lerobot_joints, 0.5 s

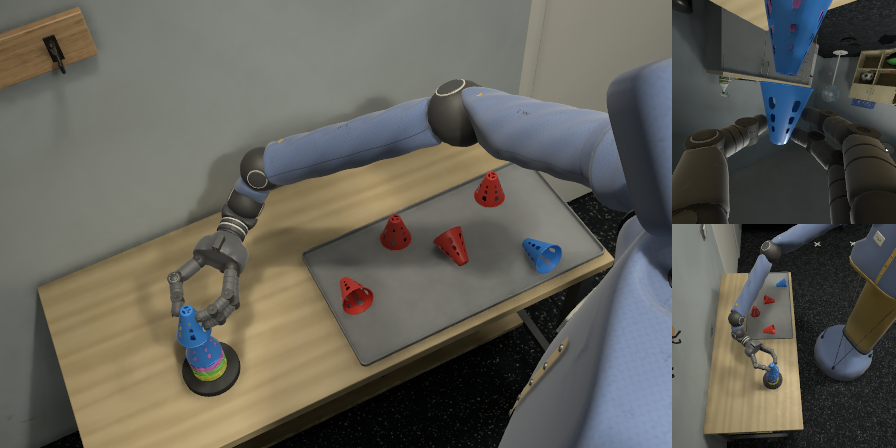R joints 59 24 -84 56 -40 63 -70, 827 54 229, -26 96 -9, -96 -27 -8, 35, tips 0 -32 176, 15 31 178, -15 20 178. Torso joints 890. Base. Camera 56 487 1570, 39 -45 -80, -82 -57 -8
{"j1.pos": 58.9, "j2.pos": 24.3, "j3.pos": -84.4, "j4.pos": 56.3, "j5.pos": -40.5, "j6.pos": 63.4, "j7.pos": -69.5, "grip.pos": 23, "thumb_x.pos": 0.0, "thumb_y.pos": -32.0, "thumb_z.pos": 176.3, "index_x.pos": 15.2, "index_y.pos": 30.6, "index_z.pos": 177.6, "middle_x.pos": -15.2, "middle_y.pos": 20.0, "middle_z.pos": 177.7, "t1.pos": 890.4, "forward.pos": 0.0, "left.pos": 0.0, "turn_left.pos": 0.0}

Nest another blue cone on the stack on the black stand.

{"j1.pos": 58.5, "j2.pos": 19.2, "j3.pos": -90.8, "j4.pos": 45.1, "j5.pos": -37.3, "j6.pos": 70.5, "j7.pos": -72.0, "grip.pos": 13, "thumb_x.pos": 0.0, "thumb_y.pos": -24.2, "thumb_z.pos": 174.5, "index_x.pos": 15.2, "index_y.pos": 24.4, "index_z.pos": 176.0, "middle_x.pos": -15.2, "middle_y.pos": 13.4, "middle_z.pos": 175.8, "t1.pos": 890.5, "forward.pos": 0.0, "left.pos": 0.0, "turn_left.pos": 0.0}
